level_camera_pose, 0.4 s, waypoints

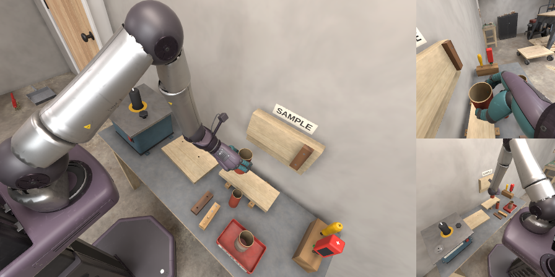R 178 607 413, 64 68 36, 50 0 -87, 48, tips 16 14 124, 23 77 125, 6 77 126, -10 42 56, -22 42 51. Base. Camera 876, 5 76 64, 100 -7 0
R545652353564568536550500413048t500500500i500500500m500500500r500500500l500500500 B500500500

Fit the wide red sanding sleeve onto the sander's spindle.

R522641369555568548566500425033t499518497i500494500m500487497
